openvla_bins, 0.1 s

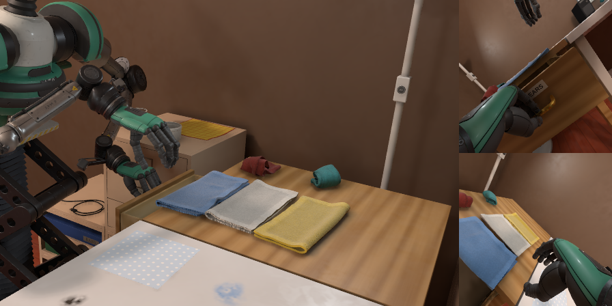R -156 19 1037, 20 94 26, 95 -13 -28, 50, tips 15 14 124, 21 79 125, 4 80 125, -13 80 121, -28 82 109. L -227 142 1324, 38 92 2, -73 29 61, 1, tips 15 -40 124, 20 -56 126, 3 -55 125, -13 -55 122, -28 -51 109. Base. Camera 670, 7 -94 -33

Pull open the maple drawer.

128 128 128 128 128 128 134 128 128 128 128 128 128 128 128 128 128 128 128 128 128 128 123 127 131 130 127 130 0 128 128 128 128 128 128 128 128 128 128 128 128 128 128 128 128 128 128
